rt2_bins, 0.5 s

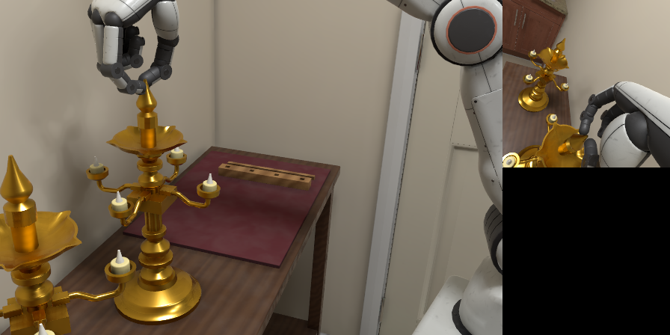R 576 323 1108, 0 0 -100, 28 96 0, 0, tips 14 55 155, 34 75 157, 10 63 99, -14 58 88, -30 58 80. Base. Camera -2 868 1345, 52 -75 -42, -82 -58 2

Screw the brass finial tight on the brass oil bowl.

0 128 128 128 128 128 128 255 126 127 128 131 128 128 128 128 128 128 128 128 128 128 128 128 128 128
